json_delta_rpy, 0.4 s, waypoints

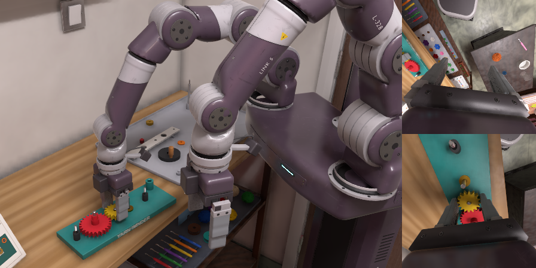R 488 -149 44, 0 0 -100, -42 91 0, 51. L 378 169 233, 0 0 -100, 0 100 0, 94. Base. Camera 623 717 743, -33 -81 -48, -93 36 5

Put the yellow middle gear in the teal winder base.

{"right": {"position": {"x": -0.3, "y": 0.2, "z": -8.0}, "rotation": {"roll": 0.0, "pitch": -0.1, "yaw": 0.0}, "grip": 0.42}, "left": {"position": {"x": 0.4, "y": 0.2, "z": -0.2}}}
